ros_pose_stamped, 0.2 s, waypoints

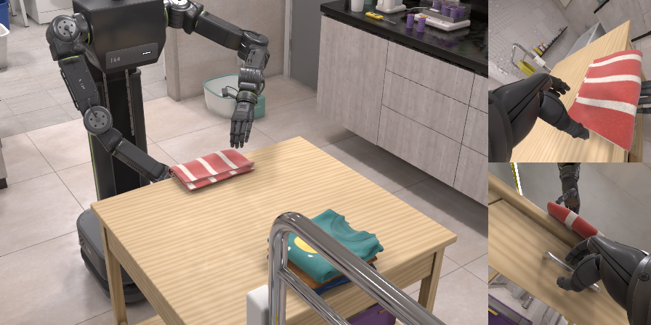R 605 8 736, 94 20 -26, 25 6 97, 34, tips 13 16 104, 18 63 105, 3 62 105, -10 63 102, -24 65 92. L 648 91 896, 19 -19 -96, -68 68 -27, 79, tips 12 7 104, 18 -85 105, 3 -86 105, -11 -86 102, -23 -85 87. Base. Camera 2038 -798 1776, -72 48 -50, 55 83 -1
right_pose: {position: {x: 0.6047, y: 0.0079, z: 0.7364}, orientation: {x: 0.497, y: 0.619, z: 0.472, w: 0.383}}
right_gripper: {position: 0.0336}
right_thumb: {thumb_x: 0.0129, thumb_y: 0.0164, thumb_z: 0.1041}
right_index: {index_x: 0.0178, index_y: 0.0627, index_z: 0.1051}
right_middle: {middle_x: 0.0034, middle_y: 0.0624, middle_z: 0.1052}
right_ring: {ring_x: -0.0105, ring_y: 0.0634, ring_z: 0.1022}
right_little: {little_x: -0.0236, little_y: 0.0650, little_z: 0.0920}
left_pose: {position: {x: 0.6476, y: 0.0907, z: 0.8963}, orientation: {x: -0.380, y: 0.915, z: -0.124, w: 0.050}}
left_gripper: {position: 0.0795}
left_thumb: {thumb_x: 0.0125, thumb_y: 0.0065, thumb_z: 0.1042}
left_index: {index_x: 0.0175, index_y: -0.0853, index_z: 0.1048}
left_middle: {middle_x: 0.0034, middle_y: -0.0858, middle_z: 0.1052}
left_ring: {ring_x: -0.0106, ring_y: -0.0861, ring_z: 0.1019}
left_little: {little_x: -0.0231, little_y: -0.0849, little_z: 0.0868}
base: {forward: 0.0000, left: 0.0000, turn_left: 0.000}

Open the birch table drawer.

right_pose: {position: {x: 0.6051, y: 0.0082, z: 0.7365}, orientation: {x: 0.498, y: 0.619, z: 0.471, w: 0.383}}
right_gripper: {position: 0.0292}
right_thumb: {thumb_x: 0.0129, thumb_y: 0.0194, thumb_z: 0.1041}
right_index: {index_x: 0.0178, index_y: 0.0607, index_z: 0.1051}
right_middle: {middle_x: 0.0033, middle_y: 0.0609, middle_z: 0.1052}
right_ring: {ring_x: -0.0105, ring_y: 0.0599, ring_z: 0.1022}
right_little: {little_x: -0.0236, little_y: 0.0620, little_z: 0.0921}
left_thumb: {thumb_x: 0.0124, thumb_y: 0.0071, thumb_z: 0.1043}
left_middle: {middle_x: 0.0034, middle_y: -0.0861, middle_z: 0.1053}
left_ring: {ring_x: -0.0107, ring_y: -0.0862, ring_z: 0.1019}
left_little: {little_x: -0.0232, little_y: -0.0854, little_z: 0.0866}
base: {forward: -0.0001, left: 0.0000, turn_left: 0.000}
